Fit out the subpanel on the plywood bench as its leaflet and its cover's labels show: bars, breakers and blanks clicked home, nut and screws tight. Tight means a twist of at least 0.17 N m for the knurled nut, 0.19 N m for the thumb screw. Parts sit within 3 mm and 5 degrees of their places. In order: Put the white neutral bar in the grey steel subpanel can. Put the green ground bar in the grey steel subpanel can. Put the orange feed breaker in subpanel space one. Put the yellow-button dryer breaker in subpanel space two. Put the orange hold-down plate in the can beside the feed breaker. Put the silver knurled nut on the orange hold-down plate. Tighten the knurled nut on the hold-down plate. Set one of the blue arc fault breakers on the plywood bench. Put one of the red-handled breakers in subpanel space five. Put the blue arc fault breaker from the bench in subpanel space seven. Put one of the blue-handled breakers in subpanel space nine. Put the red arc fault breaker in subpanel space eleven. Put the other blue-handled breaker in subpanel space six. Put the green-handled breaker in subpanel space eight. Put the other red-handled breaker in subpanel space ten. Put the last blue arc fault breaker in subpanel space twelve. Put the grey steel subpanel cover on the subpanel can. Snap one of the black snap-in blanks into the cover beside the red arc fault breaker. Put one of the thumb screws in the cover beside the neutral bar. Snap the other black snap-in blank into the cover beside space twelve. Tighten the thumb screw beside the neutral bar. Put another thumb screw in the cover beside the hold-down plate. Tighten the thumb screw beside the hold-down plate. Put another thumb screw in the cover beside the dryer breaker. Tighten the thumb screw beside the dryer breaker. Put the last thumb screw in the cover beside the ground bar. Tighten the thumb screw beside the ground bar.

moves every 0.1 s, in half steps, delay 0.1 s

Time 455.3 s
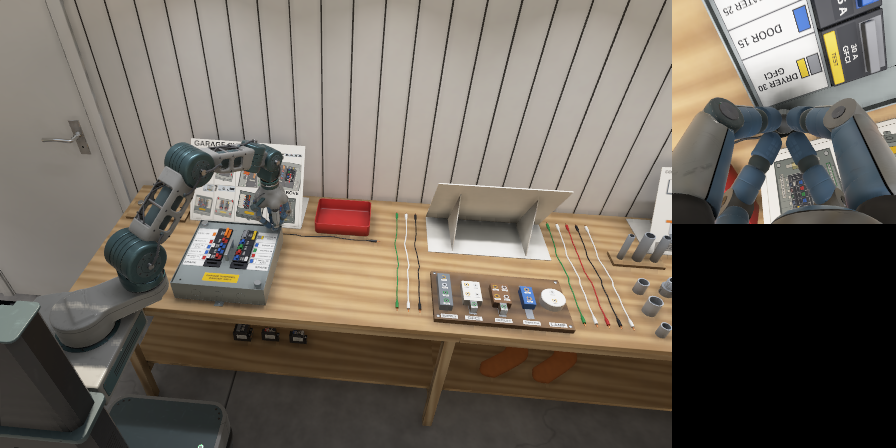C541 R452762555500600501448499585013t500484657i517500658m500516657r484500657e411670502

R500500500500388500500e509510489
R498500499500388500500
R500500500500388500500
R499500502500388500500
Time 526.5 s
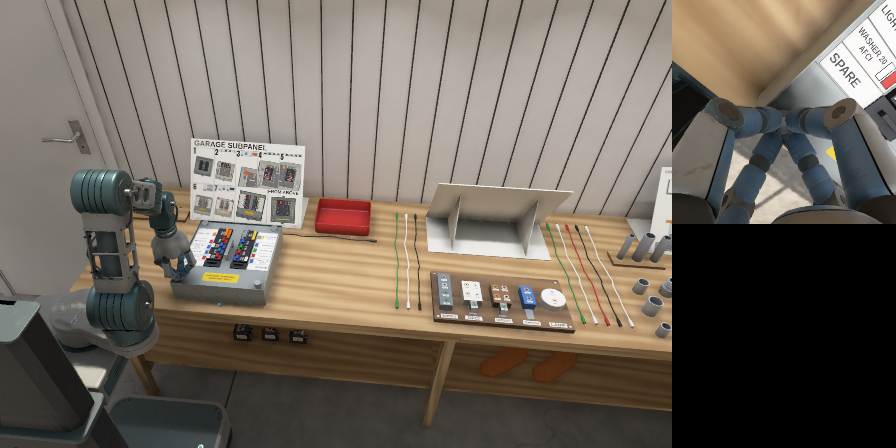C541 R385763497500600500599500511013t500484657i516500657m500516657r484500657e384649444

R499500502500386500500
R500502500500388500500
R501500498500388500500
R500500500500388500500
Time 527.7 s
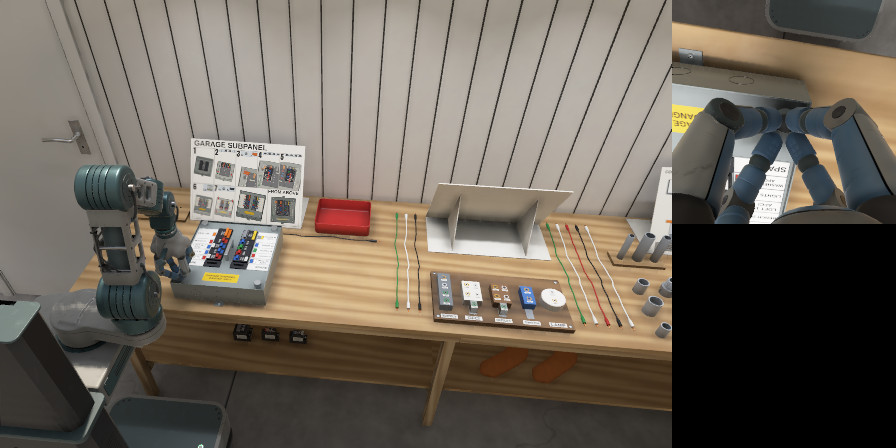C541 R385763497499600500413499550013t500484657i516500657m500516657r484500657e386647446

R500500500501388498500
R500502500501396498500
R500508500500434500500
R500514500500482500500
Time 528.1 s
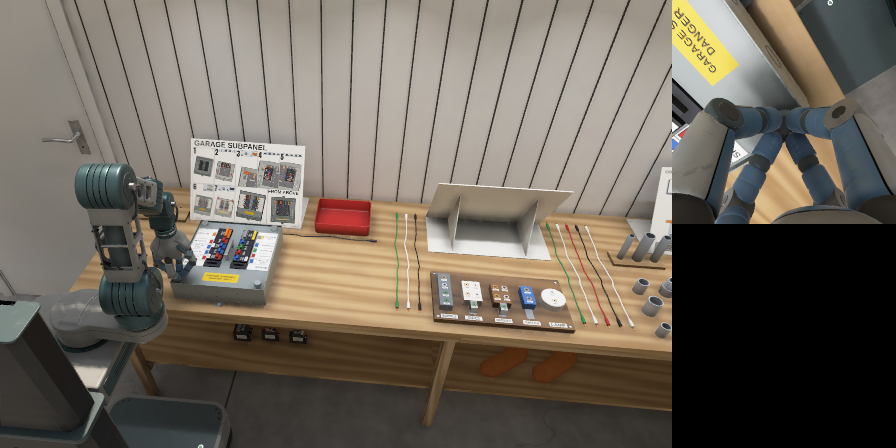C541 R385763497500600500401500483013t500484657i516500657m500516657r484500657e386646447

R500510500500542500500
R500506500500590500500m500501500e497506500
R500506500498610499500i501500501r499500500
R500506500500614500500
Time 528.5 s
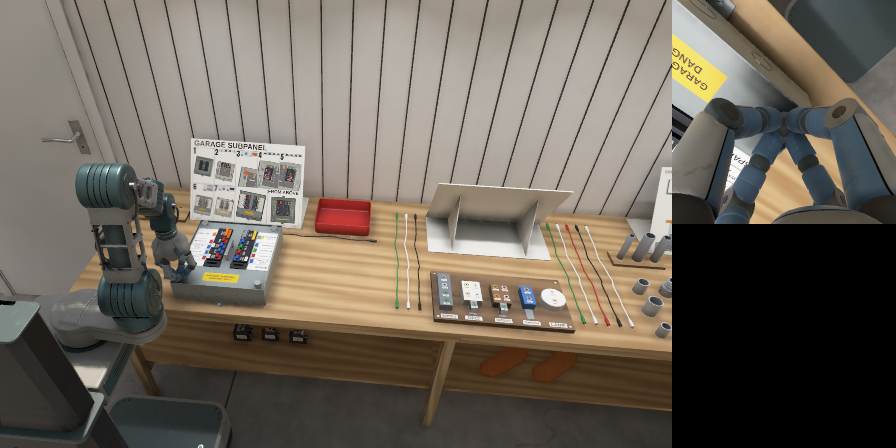C541 R385764497500600500406500533013t500484657i515500657m500516657r484500658e386647447

R499506502500616500500m500501501
R500506500500616500500i502500501
R499506502500614500500e496508499
R499506502500614500500
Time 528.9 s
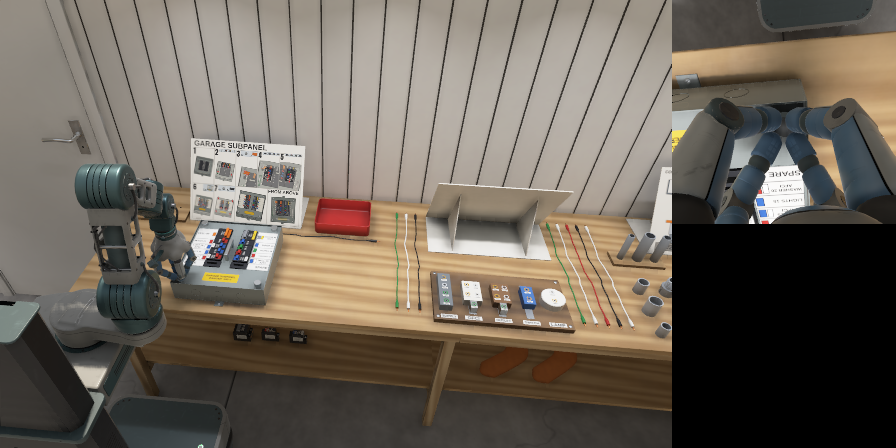C541 R385764497500600500461500592013t500483658i516500657m500516657r483500657e386647447

R500506500500614500500
R502506501500614500500
R500506500500616500500
R500506500500616500500r501500500
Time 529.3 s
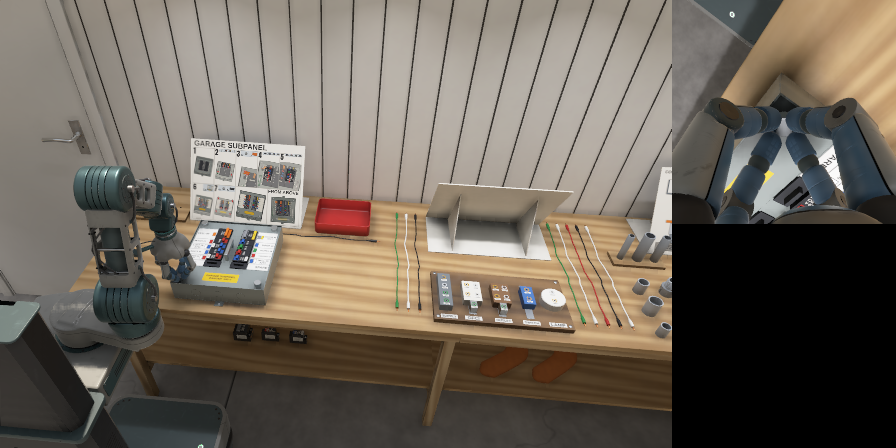C541 R385764497501600500542499591013t500483658i516500657m500516657r483500657e385648446

R502506501500614500500i502500502m500501501e494508498
R502506501500614500500t500501500
R500506500500616500500m500501501
R500506503500616500500
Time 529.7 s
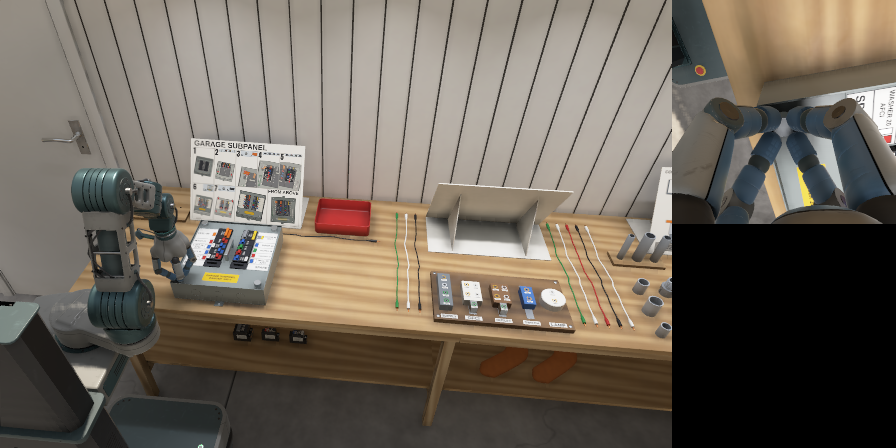C541 R385764497501600500596500529014t500483658i517500659m500517658r483500658e384649446

R502506501500614500500
R500506500500614500500
R502506501500616500500i499500499r502500500
R502504501500616500500m500499499e494508495
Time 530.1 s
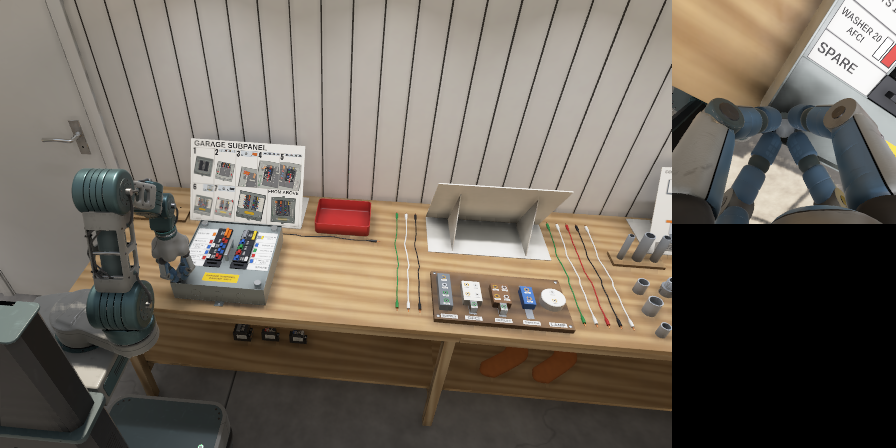C541 R385764497500600499586500449015t500483658i518500659m500518659r483500658e384649446

R500504500500614500500i498500498
R500504500501606498500t500502499
R502504501501570498500m500498499r503500499
R502504501500528500500i497500499m500497499r503500498
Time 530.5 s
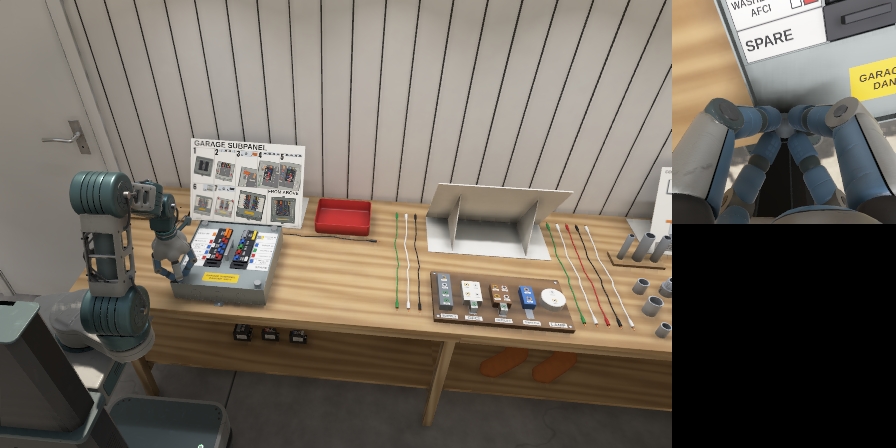C541 R385764497500600500533500406016t500483658i518500658m500519658r482500659e383650445

Ri497500499m500496498r504500498
hold
R500502500t500499499i499500499m500498498r502500498
R500494500i500500499
R500488500500494500500t500501499i497500498m500495498r504500497
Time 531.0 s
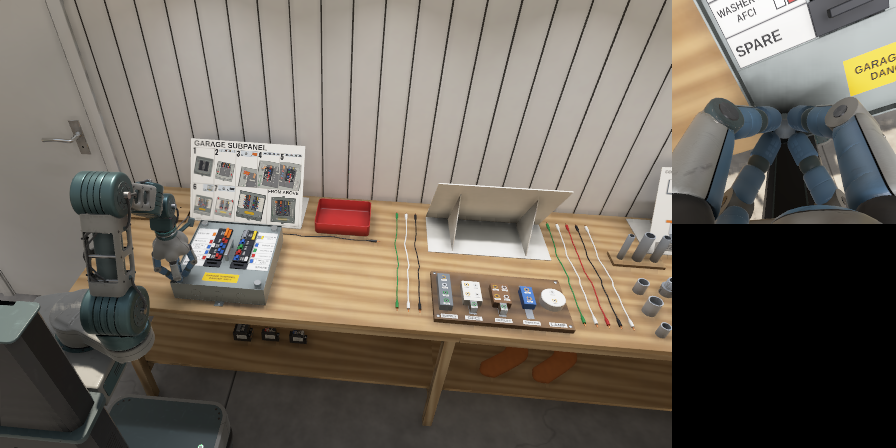C541 R385764497500600500531500405016t500483657i518500658m500518658r482500658e383650445

R500490500500456500500i496500498m500496498
R500496500500412500500t500505498i491500496m500492496r509500496
R502500501500392500500t500499501i501500501m500502501r498500501
R500500500500388500500t500505498i493500497m500492497r507500497
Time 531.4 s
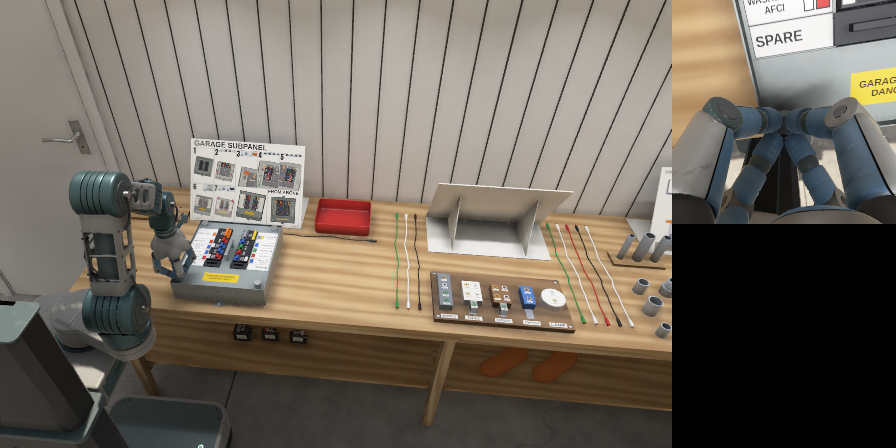C541 R385763497500600500568500427008t500486656i512500655m500513655r488500655e384649444

R500500500500388500500t500497501i504500502m500504502r496500502e500500500
R500500500500388500500t500504498i494500497m500494497r506500497
R500500500500388500500t500497502i504500503m500504503r496500503
R502500501500388500500m500503502
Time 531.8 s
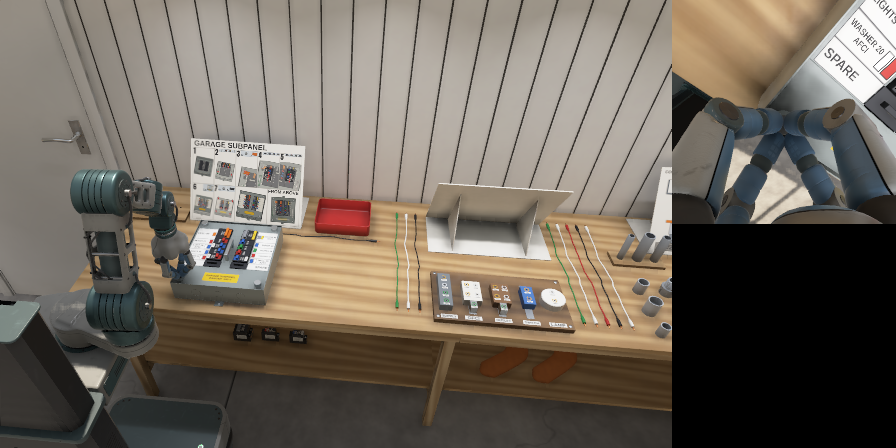C541 R385763497500600500600500501007t500486656i512500655m500512655r488500655e384649445

R500500500500388500500i504500502
R498500499500388500500
R500500500500388500500
R500500500500388500500r499500500
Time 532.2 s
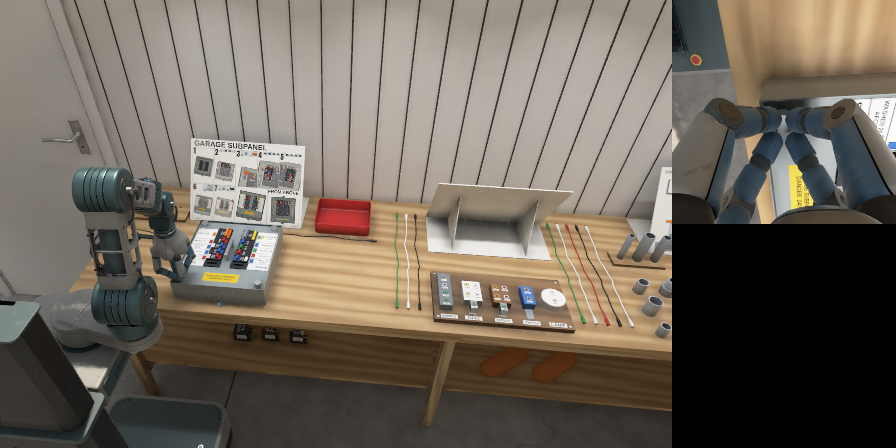C541 R385763497500600500567500575013t500484658i516500657m500516657r485500658e385648445

R500500500500388500500
R500500500500388500500e498502499
R502500501500388500500
R498500499500388500500
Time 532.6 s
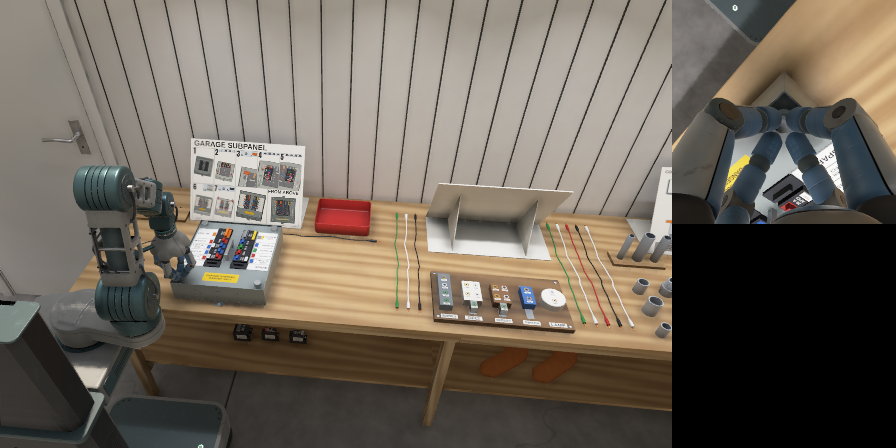C541 R386763497500600500490500599013t500483658i516500657m500516657r484500658e385647445

R499500502500386500500
R500500500500388500500
R500500500501388498500
R500502500501396498500
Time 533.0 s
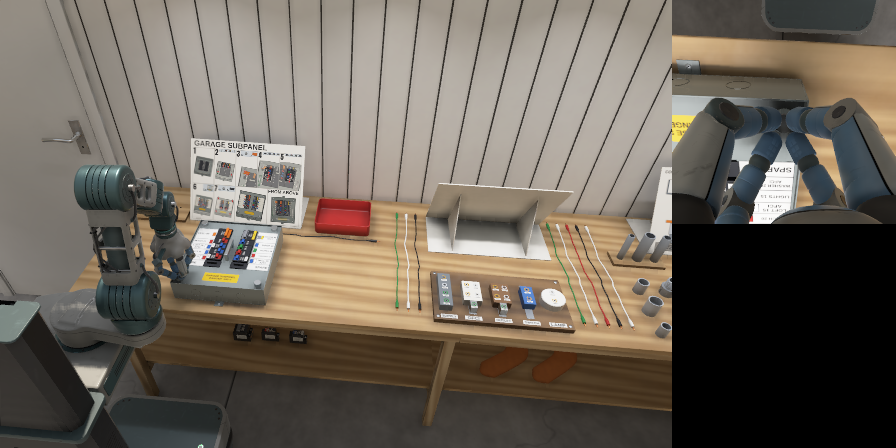C541 R385763497499600500419499559013t500483658i516500657m500516657r484500658e386647446

R500510500500434500500
R500516500500476500500
R500512500
hold
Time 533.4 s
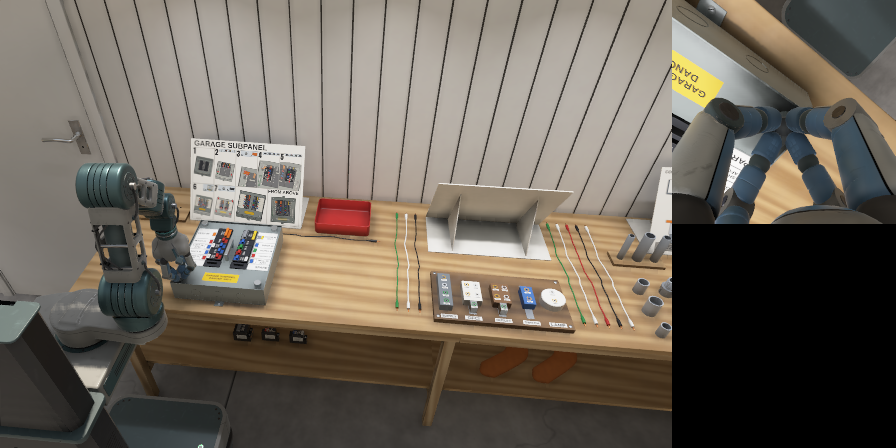C541 R385764497499600501403499522013t500483658i516500657m500515657r484500658e386647447

R500508500t500506497i493500497m500493497r508500496
hold
R500510500t500505498
R500512500r505500498
R500514500
R500518500498500499500r505500497
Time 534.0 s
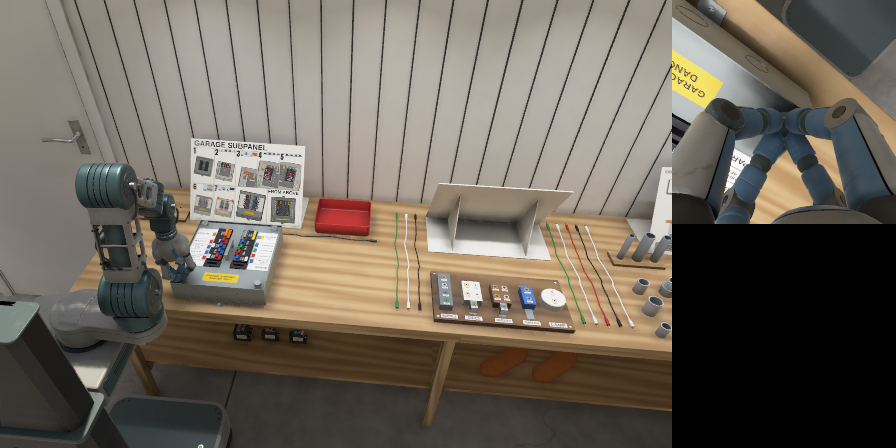C541 R385764497500600501403499523010t500485657i515500656m500514657r487500656e386647448

hold
hold
R500518500500538500500
R500518500500574500500e497510508
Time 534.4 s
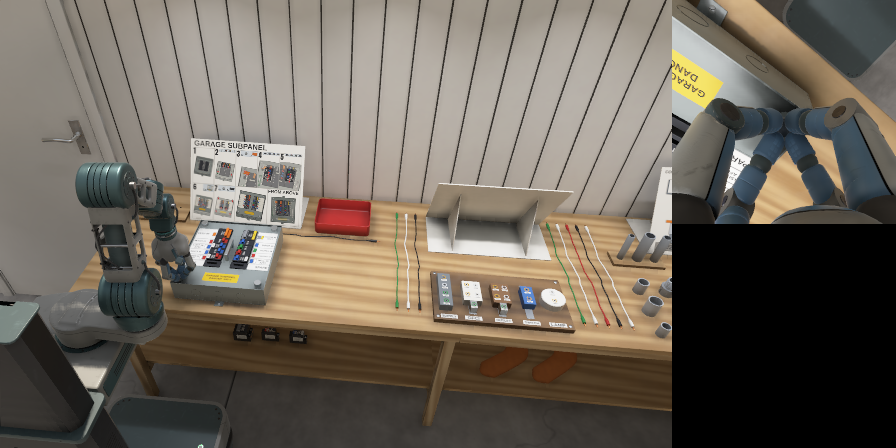C541 R385764497500600501405500532010t500485657i515500656m500514656r487500655e386647448

R500518500500588500500
R500518500500590500500
R502518501499592502500
R502520501499592502500
